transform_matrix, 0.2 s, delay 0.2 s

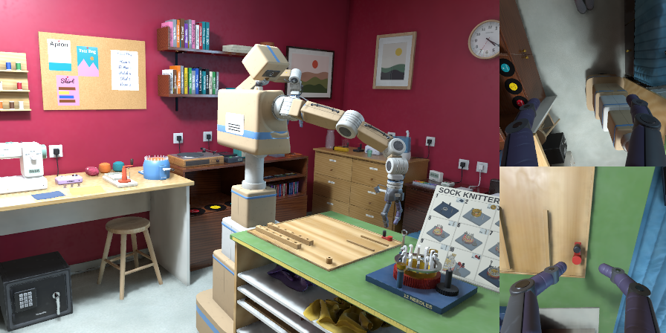R 221 -725 856, 0 1 -100, 99 15 0, 48, tips 0 -32 146, 0 32 146. L 454 279 1163, 0 0 -100, 0 -100 0, 126, tips 0 75 146, 0 -74 147. Base. Camera -1088 -1811 1380, 50 85 -19, 86 -50 2
right matrix: -0.148 0.989 -0.003 0.221 0.989 0.148 0.006 -0.725 0.006 -0.002 -1.000 0.856; gripper: 0.048; thumb: 0.000 -0.032 0.146; index: 0.000 0.032 0.146
left matrix: 1.000 0.000 -0.002 0.454 0.000 -1.000 0.002 0.279 -0.002 -0.002 -1.000 1.163; gripper: 0.126; thumb: 0.000 0.075 0.146; index: 0.000 -0.074 0.147
base: 0.000 0.000 0.000

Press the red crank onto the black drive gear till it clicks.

right matrix: -0.147 0.989 0.002 0.210 0.989 0.147 0.001 -0.735 0.001 0.002 -1.000 0.844; thumb: 0.000 -0.033 0.145
left matrix: 1.000 0.000 -0.002 0.454 0.000 -1.000 0.003 0.279 -0.002 -0.003 -1.000 1.163
